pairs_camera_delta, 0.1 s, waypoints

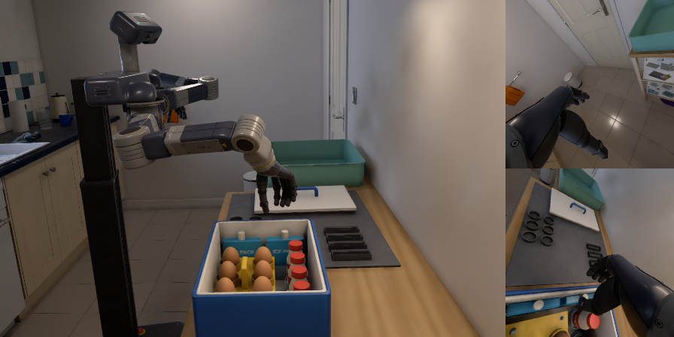R 49 94 1154, 4 97 25, 56 -23 80, 46, tips 15 19 124, 21 80 126, 4 81 125, -12 80 122, -28 85 110. L -381 -248 2233, 4 96 26, -58 24 -78, 96, tips 15 12 123, 21 -106 124, 4 -106 125, -13 -107 122, -28 -104 102. Base. Camera 612, -4 -96 -27

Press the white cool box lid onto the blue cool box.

R: position x=+33 y=-17 z=+125 rotation rx=-0.1 ry=-6.8 rz=-2.0 grip=-16 thumb thumb_x=+1 thumb_y=+7 thumb_z=-1 index index_x=+0 index_y=-11 index_z=+0 middle middle_x=+0 middle_y=-10 middle_z=-1 ring ring_x=+0 ring_y=-11 ring_z=+0 little little_x=+0 little_y=-14 little_z=+0 | L: position x=+0 y=+0 z=-1 rotation rx=+0.3 ry=+0.4 rz=+0.2 | base forward=+0 left=+1 turn_left=+0.0
